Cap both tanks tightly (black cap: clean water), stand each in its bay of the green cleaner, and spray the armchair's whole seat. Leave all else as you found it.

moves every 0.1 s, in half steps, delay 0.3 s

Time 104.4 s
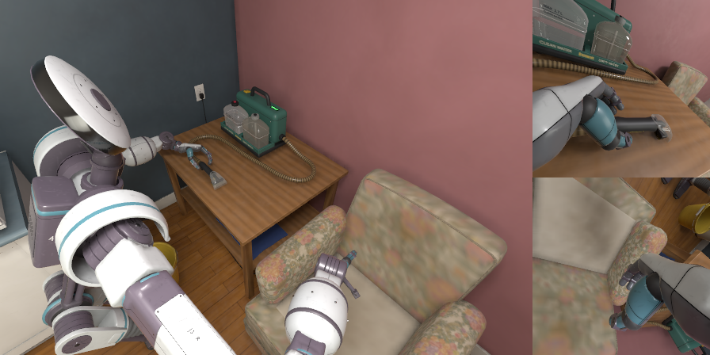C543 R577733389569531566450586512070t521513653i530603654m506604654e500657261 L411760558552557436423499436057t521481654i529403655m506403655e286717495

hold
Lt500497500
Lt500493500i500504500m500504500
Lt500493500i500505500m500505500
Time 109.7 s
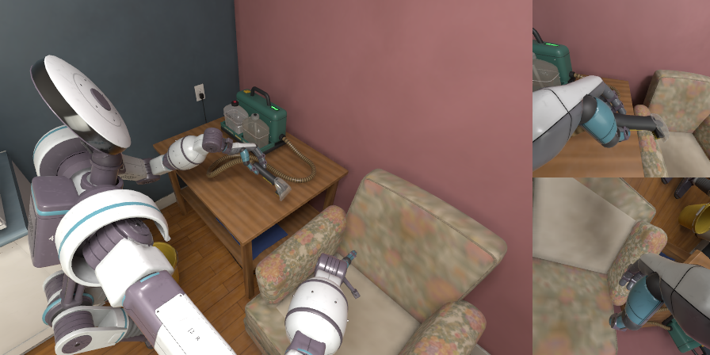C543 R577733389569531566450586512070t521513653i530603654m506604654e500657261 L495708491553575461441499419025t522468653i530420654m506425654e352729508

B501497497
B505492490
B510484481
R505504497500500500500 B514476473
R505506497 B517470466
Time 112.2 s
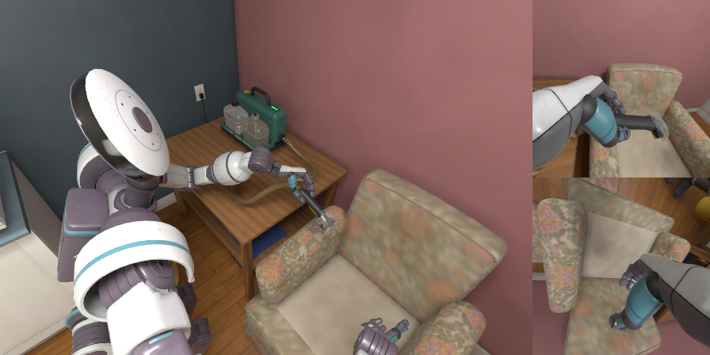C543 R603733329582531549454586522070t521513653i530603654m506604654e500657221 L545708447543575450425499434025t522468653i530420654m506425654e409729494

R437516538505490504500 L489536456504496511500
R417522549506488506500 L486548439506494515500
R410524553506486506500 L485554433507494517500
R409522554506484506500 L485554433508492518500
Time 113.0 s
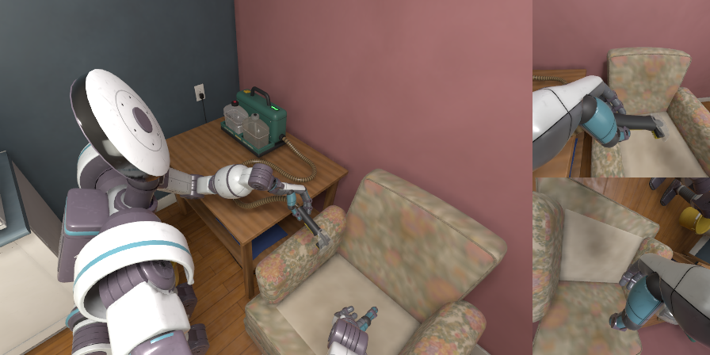C543 R581739342574532559448583521070t521513653i530603654m506604654e498657220 L541722432535583457429494430025t522468653i530420654m506425654e415735485

R409524554507484508500 L486554434508494518500e532518450
R410524553506484506500 L487552436507494517500e532518450
R410524556506484506500 L486550439507494517500e528518452
R410524556507486508500 L488544447508496514500e526514456
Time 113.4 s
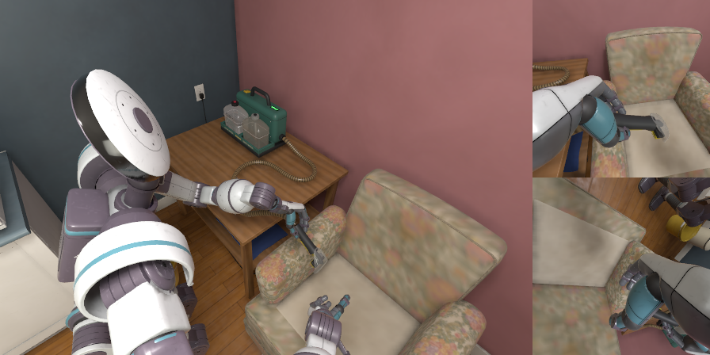C543 R560744356565532569442579519070t521513653i530603654m506604654e498663221 L537735417526590464434489425025t522468653i530420654m506425654e422740473

R411522555506486506500 L490532458506496510500e519508464
R420524554506486506500 L492524470502498508500
R444520552505490504500 L497512483500498504500
R472518548502494503500e515546526 L499506494
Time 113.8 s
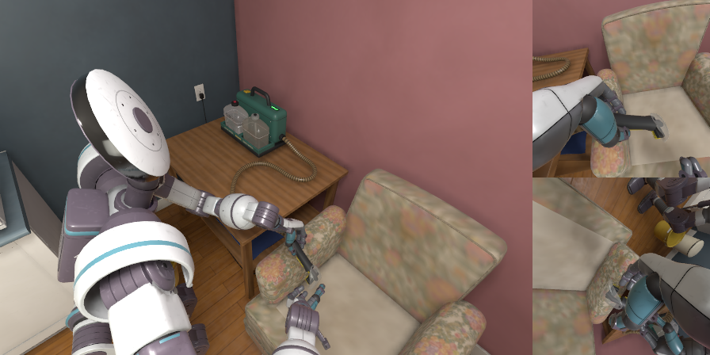C543 R543749366558532575437576516070t521513653i530603654m506604654e499669223 L534744406518593469438487423025t522468653i530420654m506425654e426743466

R498514538501496502500 L499502498501500502500
R510510526
R508506514
R504502507
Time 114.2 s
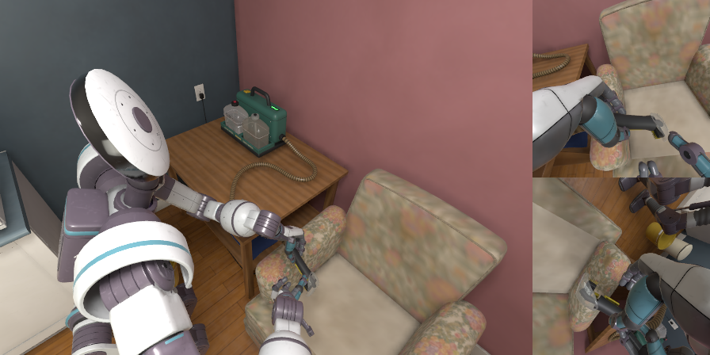C543 R531753377551531580434573514070t521513653i530603654m506604654e500680228 L533748402515594471440485421025t522468653i530420654m506425654e428744462

hold
hold
hold
R506506510503500501500
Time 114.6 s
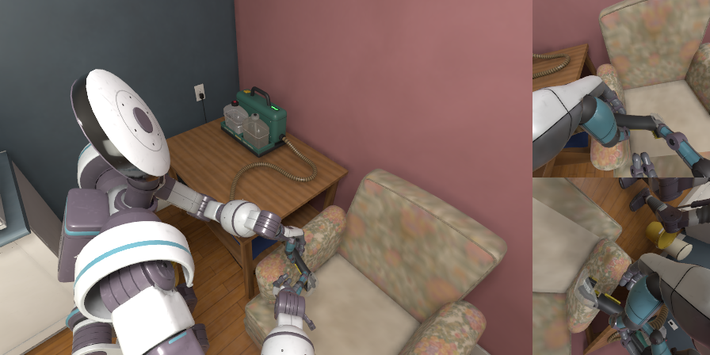C543 R532755381550531581433573513070t521513653i530603654m506604654e502683231 L533748402515595471440485421025t522468653i530420654m506425654e428744462

R512512521508500502500 L500498500
R518518531510500501500 Lt504465488m500509497
R520520535510500501500
R518516536
R518512531503500501500
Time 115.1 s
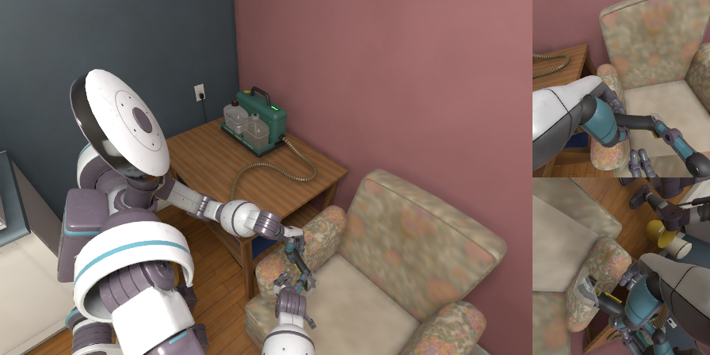C543 R534756384550529582433572516070t521513653i530603654m506604654e503687233 L533748402515595471440485421025t522468653i530420654m506425654e428744462

R516508528503500501500
R514506524
R511504515
R505502509
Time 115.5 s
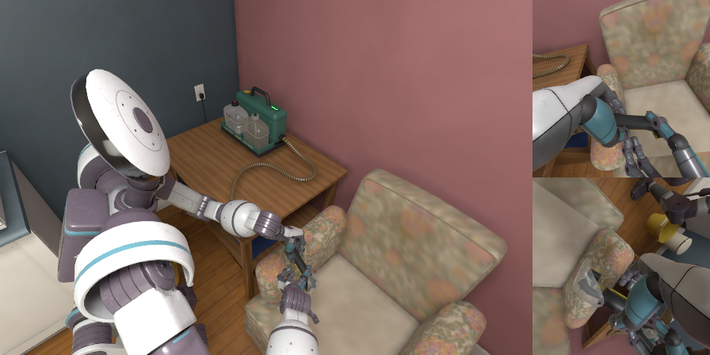C543 R537759390550526583432571519070t521513653i530603654m506604654e505692237 L533748402515595471440485421025t521468653i530420654m506424654e428744462

R502502503
hold
hold
hold
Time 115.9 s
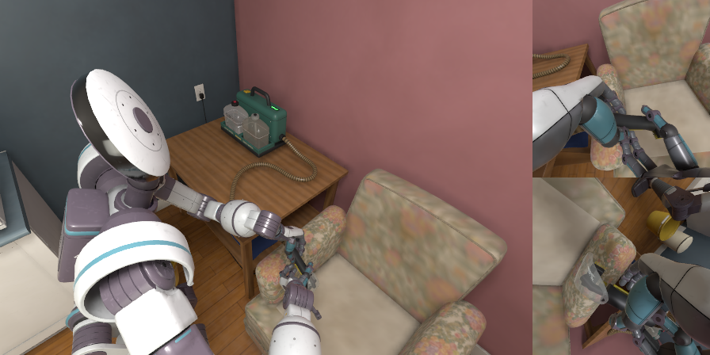C543 R539760394550525583432571519070t521513653i530603654m506604654e506696241 L533748402515595471440485421025t521468653i530420654m506424654e428744462

Rt500504500i500496500m500497500
Rt500506500i500495500m500495500
Ri500495500
Rt500504500i500495500m500495500
Rt500504500i500495500m500495500
Ri500495500m500495500
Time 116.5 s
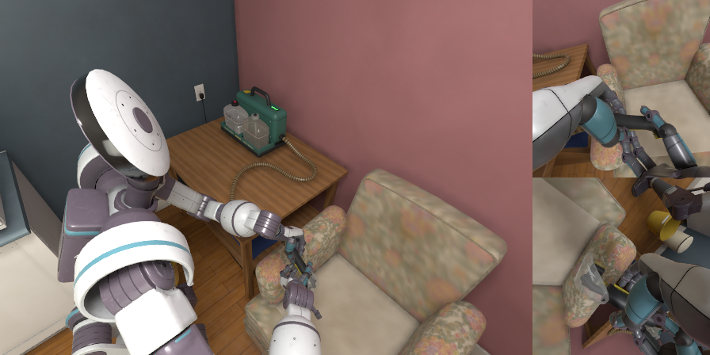C543 R540760394550525583432571519062t521517653i529599654m506600654e506696241 L533748402515595471440485421025t521468653i530420654m506424654e428744462

Rt500503500i500496500m500496500
Rt500504500i500496500m500496500
Ri500496500m500496500
Rt500504500i500496500m500496500
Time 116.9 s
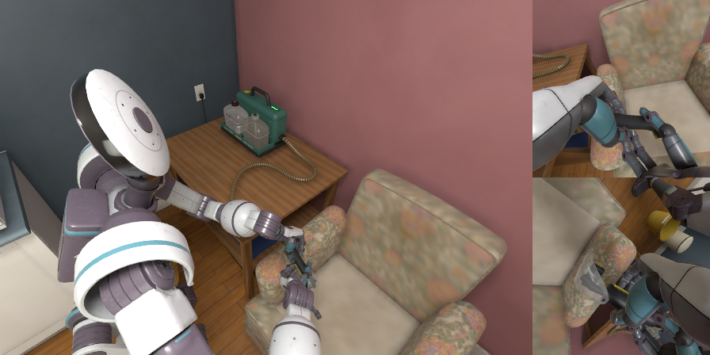C543 R540760394550525583432571519050t521522653i529592654m506593654e506696241 L533748402515595471440485421025t521468653i530420654m506424654e428744462

Rt500504500i500496500m500496500
Rt500499500i500496500m500496500
Ri500501500m500496500
Rt500501500i501500500m500501500
Rt501516497i500492498m500498499
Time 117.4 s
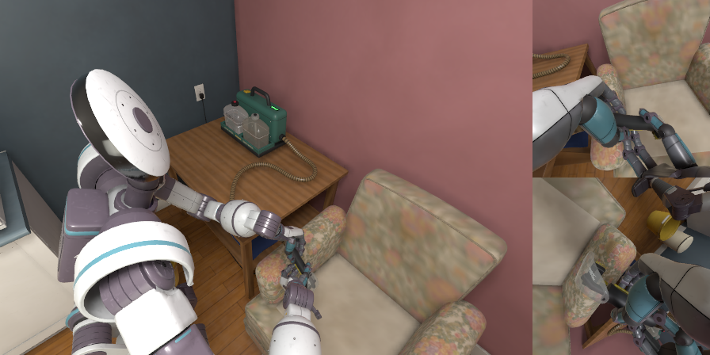C543 R540760394550525583432571519043t522525653i529588654m506588654e506696241 L533748402515595471440485421025t521468653i530420654m506424654e428744462

Rt502530493i500482496m500493498
Rt503537489i499477493m500488496
Ri500477493
Rt502535489i500475492m501493498
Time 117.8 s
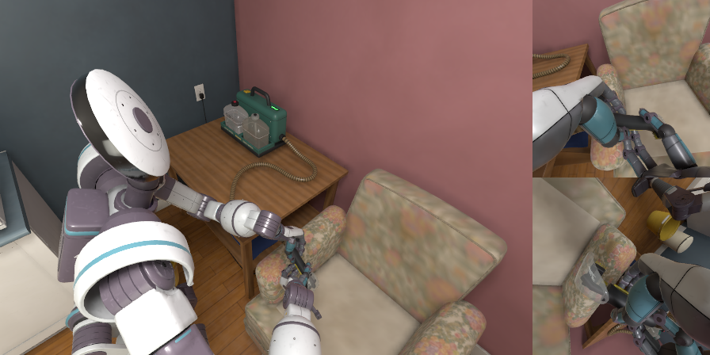C543 R540760394550525583432571519039t522527653i530586654m506586654e506696241 L533748402515595471440485421025t521468653i530420654m506424654e428744462

R499502498497500499500 L503496501
R510502490495500498500 L512496493496500497500
R525502475493500495500m500494498 L526498481491500496500
R535502464489498492500 L536502470487500493500
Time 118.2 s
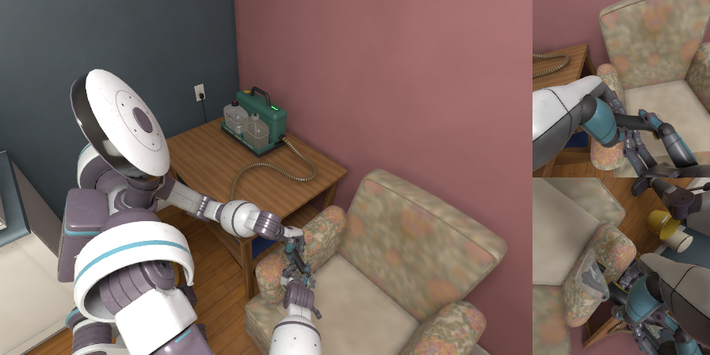C543 R540760394550525583432570520031t522530653i530584654m506580652e506695241 L533749402515595471440485421025t520468653i530420654m506424655e428744462

R539504460486498492500e510468490 L539504467487498493500e511504475
R542502460484498493500 L539504467489498492500e512504477
R542502460484500493500 L541502467488500491500e511504475
R542502460487500493500 L540504468486500492500e509508474
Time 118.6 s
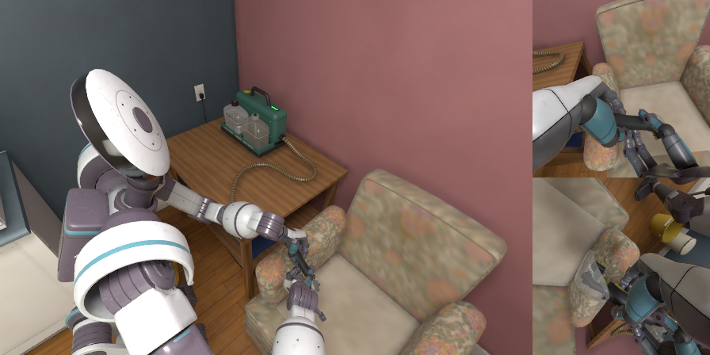C543 R545760389550528582434574515031t523530653i530583654m506580653e507691239 L539749397517592465440482422025t520468653i530420654m505424655e430745458

R539502460487498493500 L537504468486498492500e510506474
R536504461487498493500 L534504467489498492500
R534504462489500492500 L533502470492498493500
R530504464492500493500 L531502469492500493500
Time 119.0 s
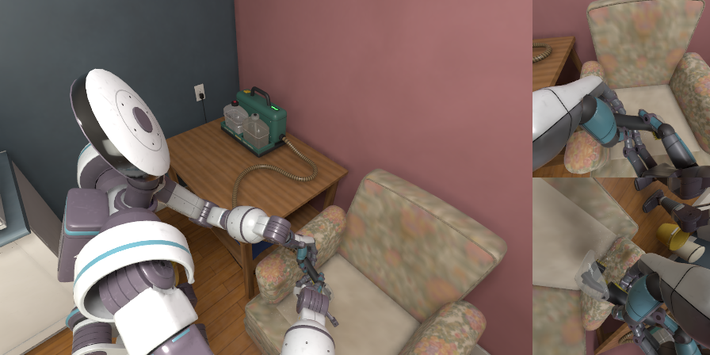C543 R555760381552533579437578508031t522530653i529583654m506580653e508685237 L547751390521588457439478424025t520468653i530420654m505424655e432746452

R529504463492498493500 L528502468493500492500
R526504465493498495500 L526504469493498492500t507465488m501510495
R526506465493498495500 L526504469494498494500e512500480
R526506465493498495500t501536488m500495499 L526504469494498494500
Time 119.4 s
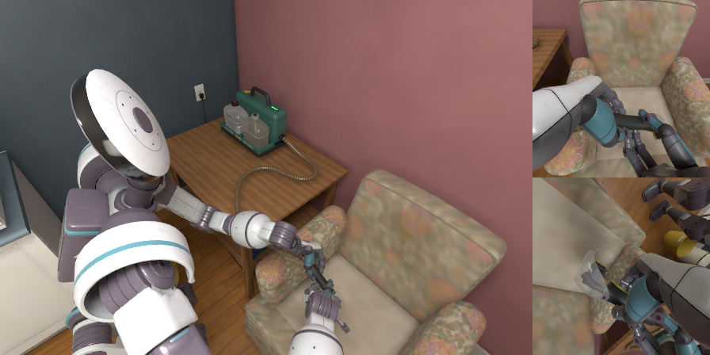C543 R561760374553536577440580503031t522530653i529583654m506580653e508683235 L553752384525584452439475425025t520468653i530420654m505424655e434747448

R528506464492500493500 L526504469494500494500
R526504465492500493500 L526504469494500494500
R526504465493498495500 L526502469494498494500
R528504464493498495500 L526502469494498494500e512500477
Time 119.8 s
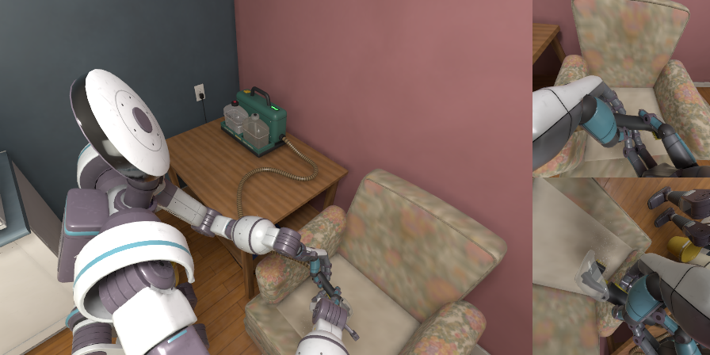C543 R568761366553538576443582499031t523530653i529583654m506580653e507679233 L559753376529581449438475425025t521468653i530420654m506424654e437747441

R528506464493498492500 L526504469494498494500e512498480
R528506464493500492500 L526504469494498494500e511498478
R528504464493500495500 L526504469494498494500e509500474
R528504464493498495500 L526504469494498494500e511500475
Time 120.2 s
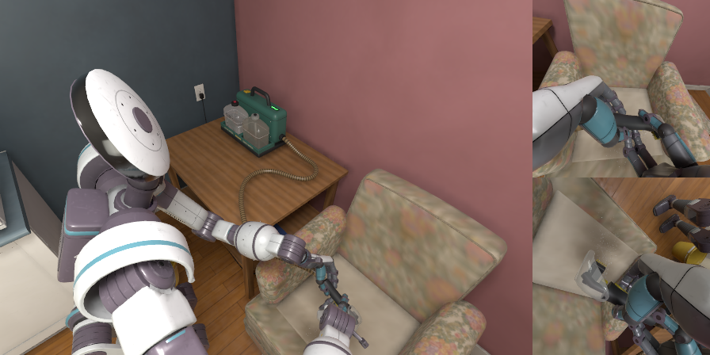C543 R574762359554539575446584495031t523530653i529583654m506580653e507676231 L565754369532578446438474426025t521468653i530421654m506424654e439747436

R526504465492498493500t500536488 L526502469494498494500
R528506464492500493500 L528504468494498494500e516494484
R528504464494500494500 L525504467494498494500e524486502
R526506465494498494500 L525504467494500494500e532480516
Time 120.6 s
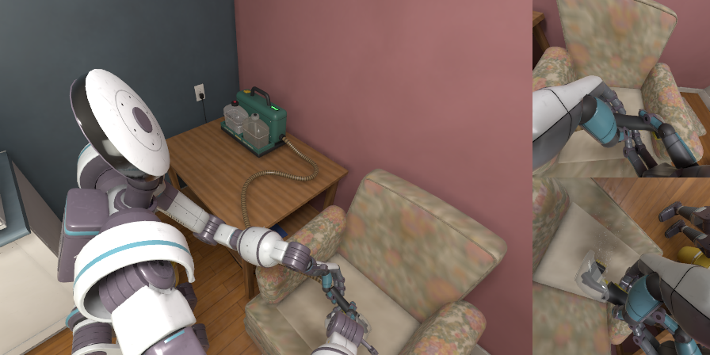C543 R580762352555540574449586491031t522530653i529583654m506580653e506674230 L571756363535574443437473427025t521468653i530421654m506424654e442747431

R526506465492498493500 L526504469493500495500e536476519
R528506464492498493500 L528504468493498495500e538474518
R528506464493500495500 L528504468494498494500e538474515
R526506465493500495500 L525504467494500494500e538474515
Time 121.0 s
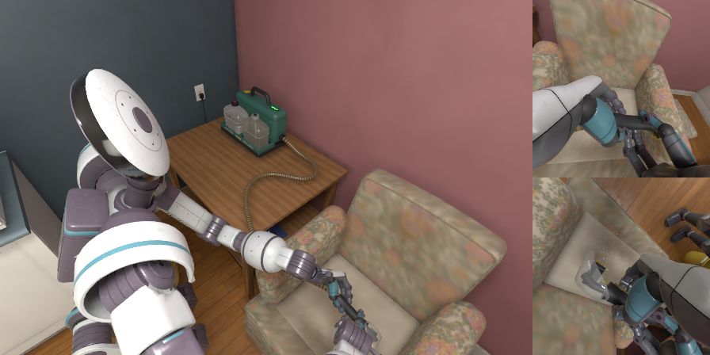C543 R586763344556541572453587487031t522530653i529583654m506580653e505672229 L576757356538570440437473428025t521468653i530420654m506424654e448743433

R522504469494500494500 L523502471495500496500e537472516
R514504476495498496500 L517500481496500497500e530476513
R505504488 Le514488508
Rt499536488
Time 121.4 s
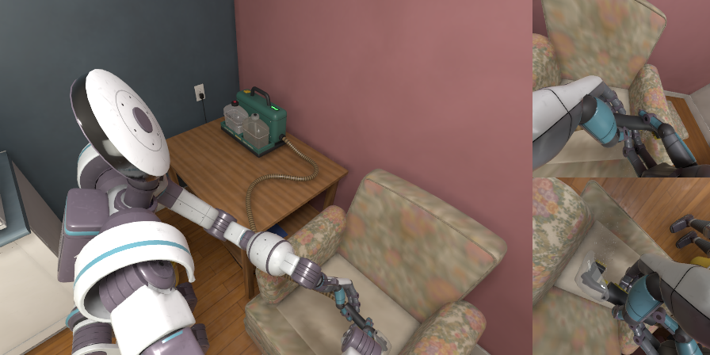C543 R592763337557542571456588484031t522530653i529583654m506580653e505670228 L582759349541566438436472428025t521468653i530420654m506424654e456738435

hold
hold
hold
R510504510500500496500 L512498514501500497500
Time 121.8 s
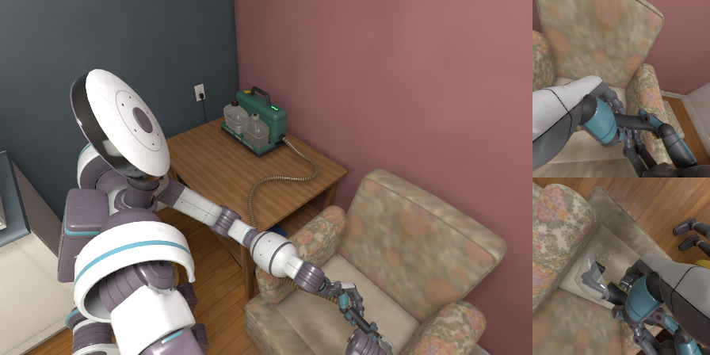C543 R593763335557542571456588483031t522530653i529583654m506580653e505670228 L584759347542565437436472429025t521468653i530421654m506424654e458736436

R526504522501500493500 L526498526504498495500
R538506534502498492500 L539498536505498493500e514486513
R541506536505498493500 L540498539505498493500e516484516
R531504538505498493500 L532496540506500494500
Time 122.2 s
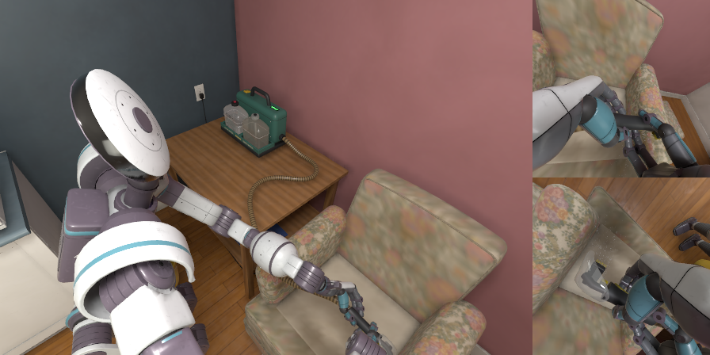C543 R595763337558541571458589483031t522530653i529583654m506580653e506672229 L585759348542565437436473428025t521468653i530421654m506424654e458736437

R514504538504500495500 L517494539507500496500
R496500537503500498500 L497490539506500499500
R479500537505500502500 L480490539506498503500
R470500536504500503500e505502504 L473488538506500506500e488498536
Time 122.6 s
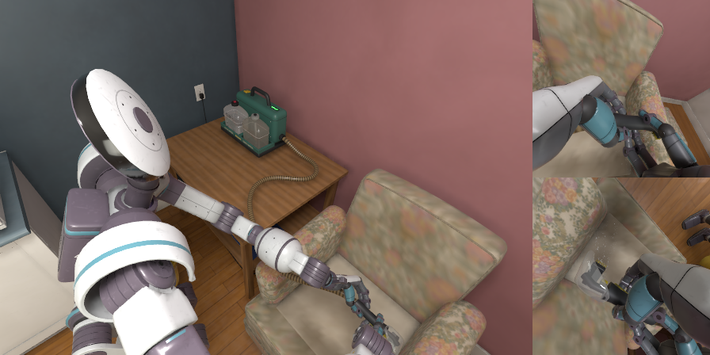C543 R603764344559536573461591487031t522530653i529583654m506580653e510678234 L593759356545566440435478427025t521468653i530421654m506424654e461733440

R467500535505500504500 L471488537506500506500e489496538
R465500536505500504500 L471488537507500505500e488496539
R465502536505500504500 L471490537507500505500e486496536
R465500536505500504500 L471488537506502506500e486496536
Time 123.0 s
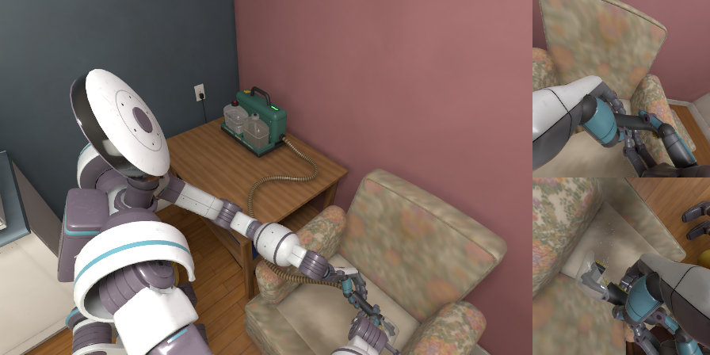C543 R599763352559534574460591491031t521530653i529583654m506580653e511680236 L589758363544570443436480426025t521468653i530421654m506424654e458733447

R466500538505498504500 L471488537506502506500e486496536
R465502536505498504500 L471490537506500506500e487496535
R465500536505500504500 L471490537506500506500e489494534
R465500536505500504500 L471488537507500505500e488494532
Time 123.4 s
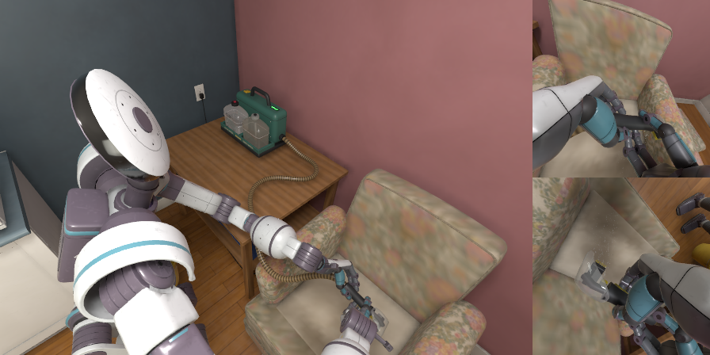C543 R593762359558533575456590495031t521530653i529583654m506580653e511681237 L583756370542573446436481425025t521468653i530421654m506424654e456733452

R465500536505500504500 L471488537507502505500e488492532
R465502536505500504500 L470490536507502508500e488492532
R465500536505500504500 L471488537507500508500e488492532
R465502536505498504500 L471490537506500506500e487492530
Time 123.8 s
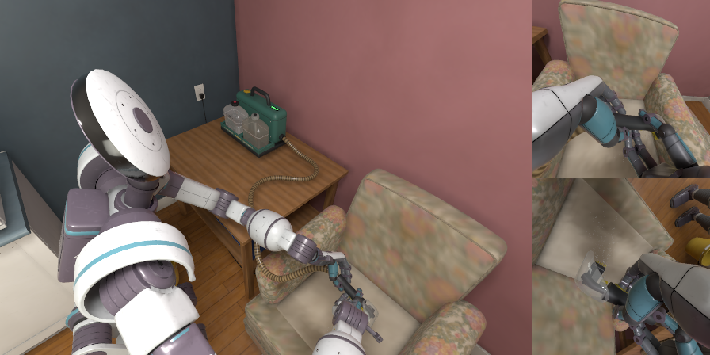C543 R587762367557531576453588499031t521530653i529583654m506580653e511683238 L577755377539577449437482425025t521468653i530421654m506424654e453732459

R465500536506498503500 L471488537507500505500e487490530
R465502536505500504500 L472490536507502505500e487490530
R465500536505500504500 L472488536506502506500e489490529
R466500538505500504500 L472490536507500508500e489490529
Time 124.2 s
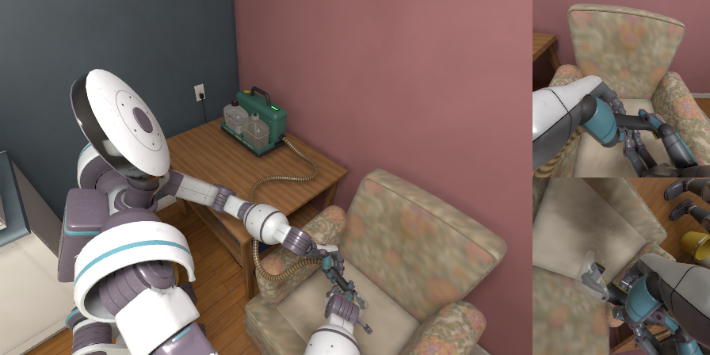C543 R580761374556530577450586503031t521530653i529583654m506580653e512686240 L571754385535580452437483424025t521468653i530421654m506424654e450731465

R465500536505500504500 L471488535508500507500e489490529
R465502536505500504500 L471490535507500505500t508465488i499524491m501509497e487490530
R465502536505500504500t499536488m500496499 L471490535506500506500
R465500536505500504500 L471490537506502506500
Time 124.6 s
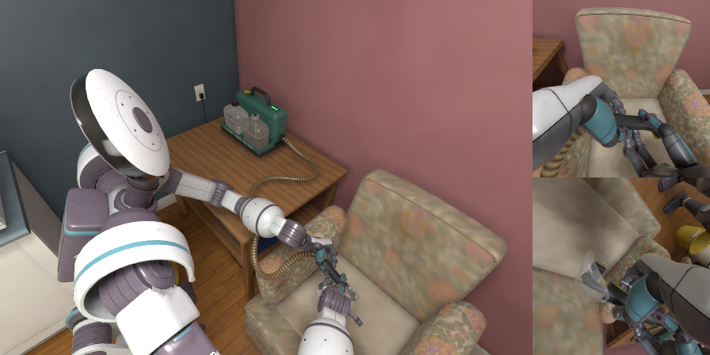C543 R574760382555529578446584507031t521530653i529583654m506580653e512689243 L565752392532584456437484424025t521468653i530421654m506424654e447729471

R465500536506498503500 L472490536506502506500
R463502537506498503500 L472490536507500505500
R465502536505500504500 L471490535508500507500e490486526
R465500536505500504500 L471490535507500508500e489484529
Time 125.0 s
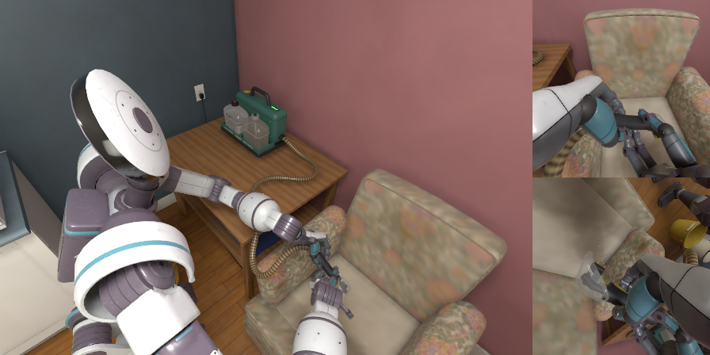C543 R568760389555527579443582511031t521530653i529583654m506580653e512693246 L559751399529587460437485424025t521468653i528421654m506425655e444727477

R465500536506500503500 L474490535506500506500e486484528
R470502536505500502500 L477492536506500506500e487486526
R478502538505500502500 L484492537506500503500e489486525
R497504539506500499500 L503494537507500501500
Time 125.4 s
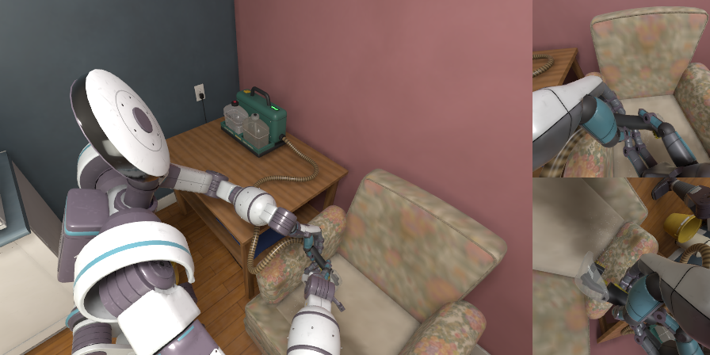C543 R561759397553526580440579515031t521530653i529583654m506580653e512698249 L553750406525590464438487423025t522468653i528421654m506425655e441725483

R517504539506500494500 L521496537508500498500
R532506537505502493500 L534498536506500494500
R539506533504502491500 L541498532505502493500
R536504519501500490500e510508522 L539498520503502494500t506465487i500523491e511490503
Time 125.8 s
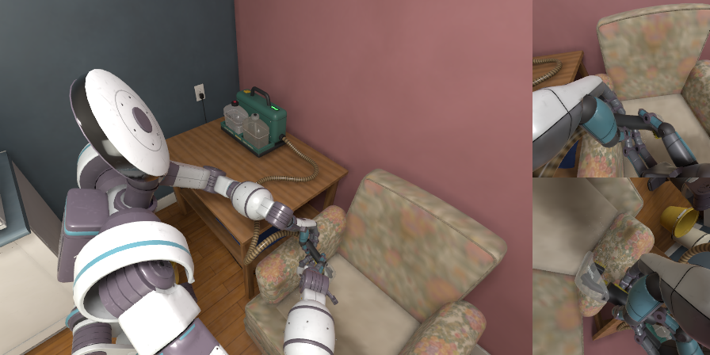C543 R558759405553523581438577519031t521530653i529583654m506580653e513703253 L550749414523592468437489423025t522468653i528421654m506425655e438723488

R535504501500500491500e509496508 L536498503501500493500e516494496
R531504482498500492500e506488494 L532502484496498493500
R528506468493500492500e501484486 L530504472494498494500
R528504464493500492500e502482483 L528502468494498494500
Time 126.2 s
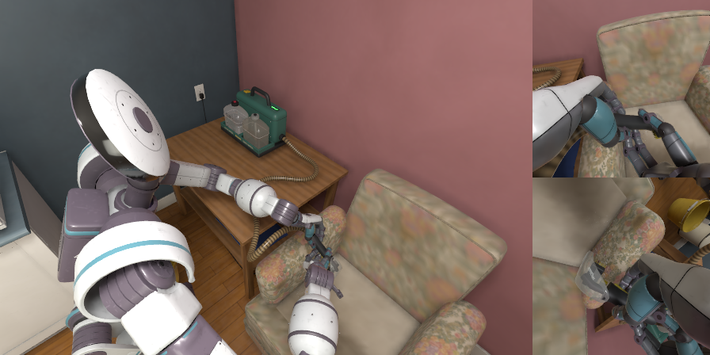C543 R567759411555517582443579522031t521530653i529583654m506580653e515705260 L558749420527592471436495423025t521468653i528421654m506425655e440720488

R528504464493500492500e502482483 L528502468494500494500
R527508462492500493500 L527506466493500495500
R528504461491500492500 L530502467493498495500
R527506462492500493500 L527504466494498494500
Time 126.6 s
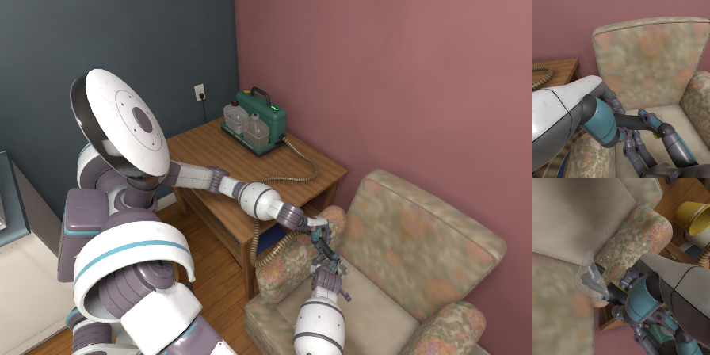C543 R573759406555517581445581520031t521530653i529583654m506580653e516703258 L564750415530590469436495423025t521468653i528421654m506425655e443722485

R527506462493500492500 L527504466494500494500e516506475
R527506462493500492500 L527504466493500492500e516506475
R529504463492500491500 L530502467492498493500e517506472
R529506463492500493500 L530504467493498495500
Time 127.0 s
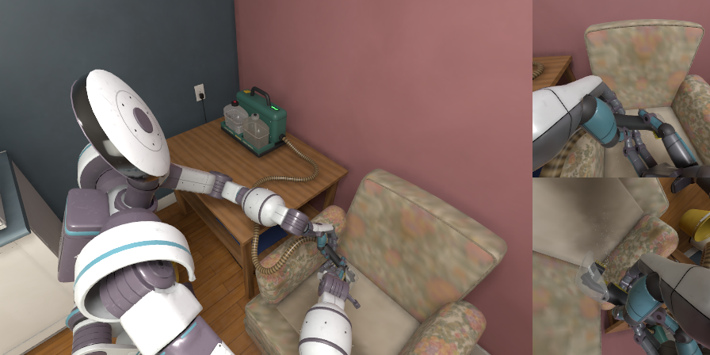C543 R580760398556519580449584515031t521530653i529583654m506580654e516698254 L571751407534587464436494423025t521468653i528421654m506425655e447725477

R529506463492500493500 L530504467494500494500
R527506462492500493500 L527504466494500494500
R527506462493500492500 L527504466493498495500
R528504461493498492500 L530502467492498493500e517504472
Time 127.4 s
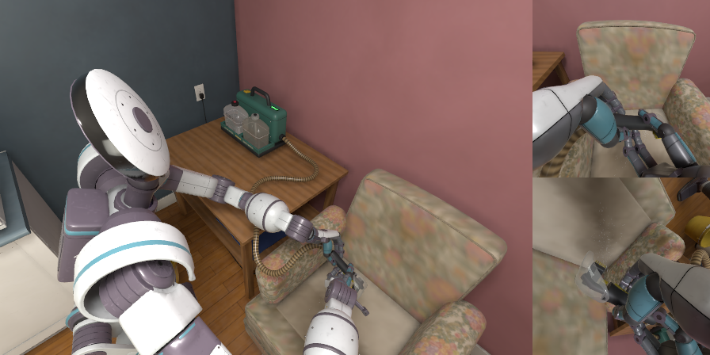C543 R586761391557520580452587512031t521530653i529583654m506580654e516695252 L576752401537584461436492423025t521468653i528421654m506425655e450726473

R528506461492498493500 L530506467493500492500e516504475
R529506463491500492500 L530504467494500494500e517504472
R527508462492500493500 L527506466494500494500e515506469
R527506462493500492500 L529502465493498495500e515504469
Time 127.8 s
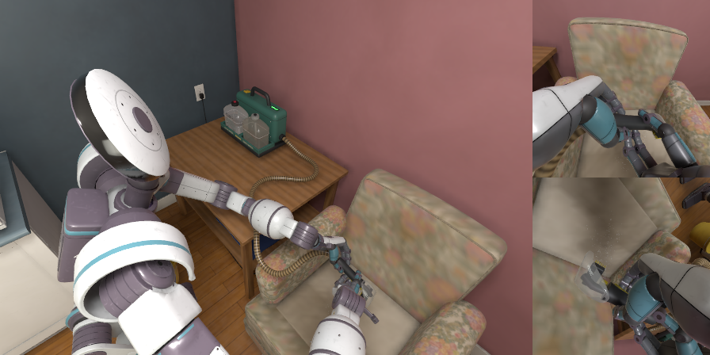C543 R592761383557522579455589508031t521530653i529583654m506580654e516693249 L582754394540581457436491424025t521468653i528421654m506425655e453728467

R528506461493500492500 L529504465493498495500e515506469
R528506461492500493500 L530504467494498494500e515506469
R528506461492500493500 L530504467494500494500e514504467
R529506463493500492500 L530504467493500495500e514502467
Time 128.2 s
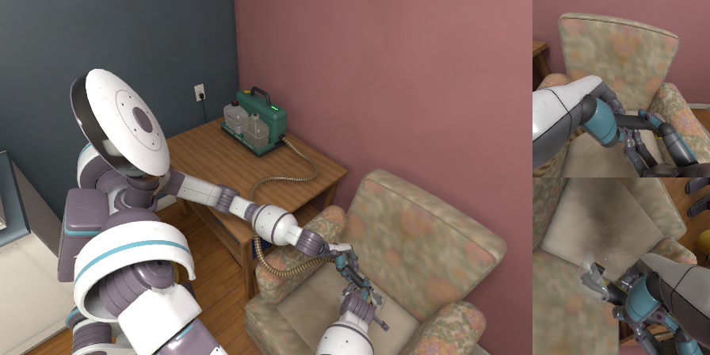C543 R599762376558523578459591504031t521530653i529583654m506580654e516690247 L588755386544577453435491424025t521468653i528421654m506425655e456729460

R528506461492500491500 L529506465492498493500e514502467
R528506461491500492500 L529506465493498492500
R528506461492500493500 L529504465494500494500
R529506463492500493500 L530504467493500495500
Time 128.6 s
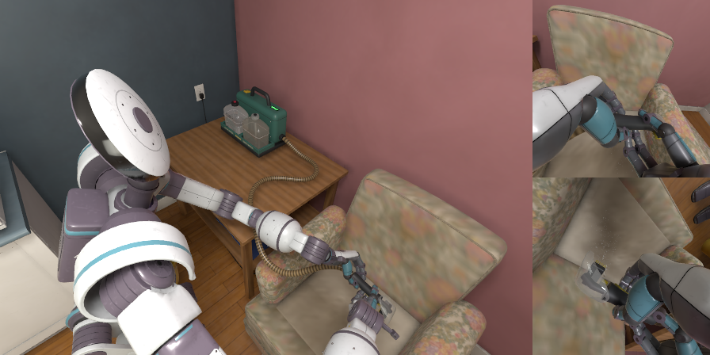C543 R605763368559524577462593500031t521530653i529583654m506580654e516688246 L595757379546573450435490425025t521468653i528421654m506425655e459729453

R528506461493498492500 L530506467494498494500
R526506465493498492500 L526504469494498494500e515498466
R520506470494500494500 L522502474495498496500e514496476
R511504482 L513500486t506465488i501523492m500509496
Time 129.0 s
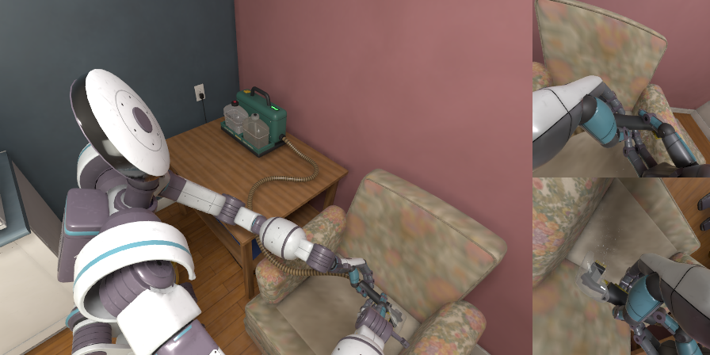C543 R612763359560526576467594494031t521530653i529583654m506580654e516686244 L602758371550568446435489425025t521468653i528421654m506425655e463730444

R502506492496500497500
hold
hold
R496504497
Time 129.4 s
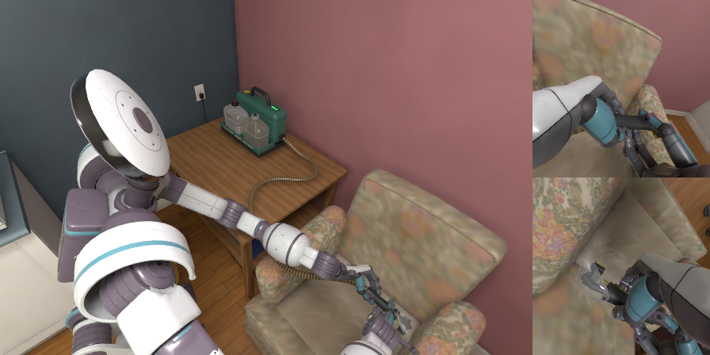C543 R616764355561526575469595492031t521530653i529583654m506580654e515686244 L606759366552566445435489425025t521468653i528421654m506425655e465730440

hold
hold
R510504510500498496500 L512496514501500497500
R526506522503498494500e513512523 L527498524504500495500
